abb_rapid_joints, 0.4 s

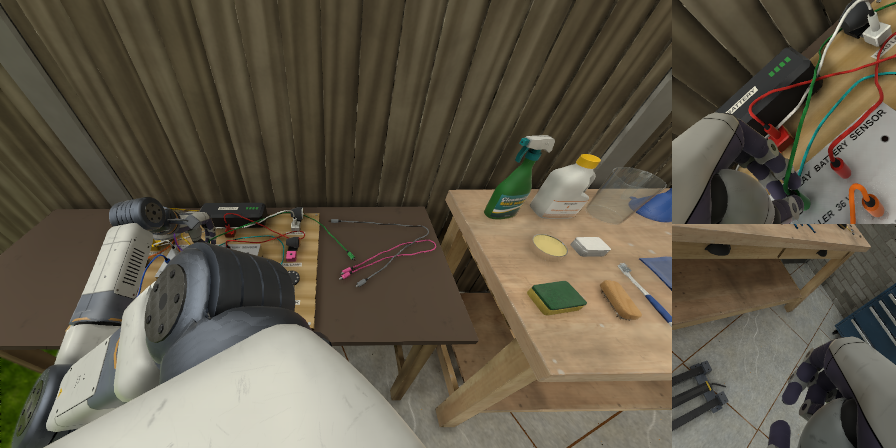R joints -46 70 68 124 79 -79 16, 392 -471 1092, 0 0 -100, 100 0 0, 6, tips 18 32 106, 18 62 108, 7 44 74, -10 40 66, -22 39 59. L joints -48 16 85 104 64 -71 -14, 44 685 899, 5 -4 -100, -66 -75 0, 3, tips 15 -38 124, 21 -57 126, 4 -55 126, -10 -43 56, -22 -42 51. Torso joints 731. Base. Head 58 43. Camera 93 70 1448, 38 62 -69, 85 -52 0
T_ROB_R: MoveAbsJ [-45.6,69.7,67.5,124.3,78.9,-79.0,15.6], vmax, fine, tool0;
T_ROB_R: g_MoveTo 6.5;
T_ROB_R: Set_thumb [18.1,31.5,106.2];
T_ROB_R: Set_index [18.2,62.4,107.9];
T_ROB_R: Set_middle [6.6,43.5,73.9];
T_ROB_R: Set_ring [-9.8,40.3,66.0];
T_ROB_R: Set_little [-21.5,39.5,59.4];
T_ROB_L: MoveAbsJ [-48.4,16.0,85.4,104.2,64.4,-70.8,-13.9], vmax, fine, tool0;
T_ROB_L: g_MoveTo 2.7;
T_ROB_L: Set_thumb [15.0,-37.9,124.4];
T_ROB_L: Set_index [21.5,-56.6,125.9];
T_ROB_L: Set_middle [3.8,-54.6,125.5];
T_ROB_L: Set_ring [-9.9,-43.0,55.6];
T_ROB_L: Set_little [-21.6,-42.3,50.9];
Set_torso [731.4];
Set_base [0.0,0.0,0.0];
Set_head [58.4,43.5];

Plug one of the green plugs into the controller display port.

T_ROB_R: g_MoveTo 6.7;
T_ROB_R: Set_thumb [18.0,31.3,106.3];
T_ROB_R: Set_index [18.2,62.0,107.4];
T_ROB_R: Set_middle [6.6,43.9,73.6];
T_ROB_R: Set_ring [-9.8,40.2,65.6];
T_ROB_R: Set_little [-21.5,39.5,59.2];
T_ROB_L: MoveAbsJ [-48.3,15.9,85.3,104.1,64.4,-70.7,-14.1], vmax, fine, tool0;
T_ROB_L: g_MoveTo 0.0;
T_ROB_L: Set_thumb [16.0,-40.8,124.4];
T_ROB_L: Set_index [21.5,-54.7,125.9];
T_ROB_L: Set_middle [3.8,-52.6,124.5];
T_ROB_L: Set_ring [-10.1,-42.7,55.7];
T_ROB_L: Set_little [-21.8,-42.3,51.2];
Set_head [58.3,43.5];
